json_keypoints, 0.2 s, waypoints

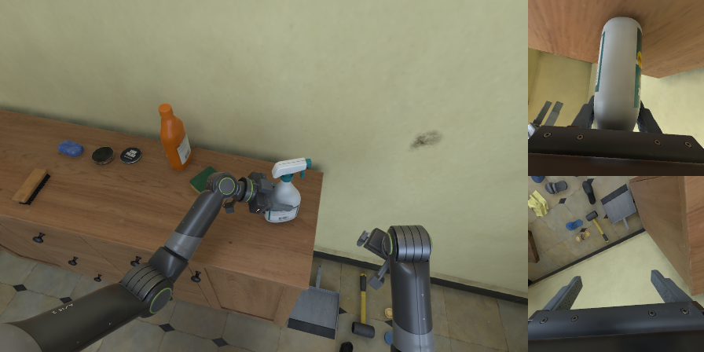R 550 -412 116, 28 -11 -95, 38 93 0, 110. L 665 -138 106, 33 -80 -51, 93 38 1, 55. Camera 214 -156 826, 58 11 -81, 22 -97 3
{"right": {"points": [515.9, -398.4, 230.6, 525.0, -472.3, 116.2, 574.0, -351.9, 116.2]}, "left": {"points": [625.9, -42.5, 167.4, 700.2, -123.9, 106.6, 630.2, -152.3, 106.0]}}

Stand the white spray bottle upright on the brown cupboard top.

{"right": {"points": [515.2, -399.1, 230.8, 525.1, -472.9, 116.4, 573.1, -352.1, 116.4]}, "left": {"points": [626.0, -41.9, 159.3, 695.7, -125.0, 98.3, 635.1, -149.8, 98.0]}}
